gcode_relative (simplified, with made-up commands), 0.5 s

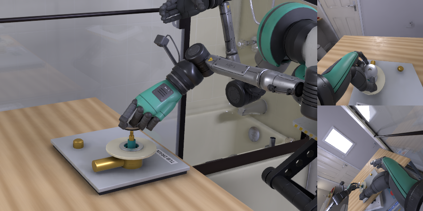R 344 -364 326, 50 86 -13, 85 -51 -11, 96, tips 15 -12 123, 21 106 124, 4 106 125, -13 107 122, -28 104 102. L 610 -21 121, 32 -44 -84, -81 -58 0, 29, tips 16 -17 107, 16 -77 108, 6 -45 63, -10 -42 56, -22 -42 51. Camera 968 1064 588, -34 -87 -34, -94 35 4

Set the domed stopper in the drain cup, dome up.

T2 G91 G1 X0.5 Y0.7 Z-6.2 A-0.1 B1.1 C0.0 S13.3
